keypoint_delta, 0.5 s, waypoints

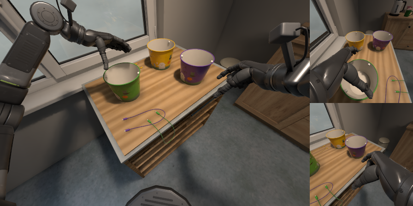R 205 265 284, -54 80 25, 43 1 90, 58, tips 15 -6 125, 15 91 125, 6 44 74, -10 40 66, -21 39 59. L -155 242 429, 51 82 -25, -43 0 -90, 96, tips 15 29 113, 21 -123 113, 4 -123 115, -13 -123 111, -29 -119 91. Base. Head 9 34. Camera 461, -3 78 62, 100 4 0

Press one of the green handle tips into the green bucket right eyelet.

R354539509561532517555532463t500516491i501478483m500500500r500500500l500500500 L498526490516500508495499517t500489507i500516510m500516510r500516510l501513511 B500500500
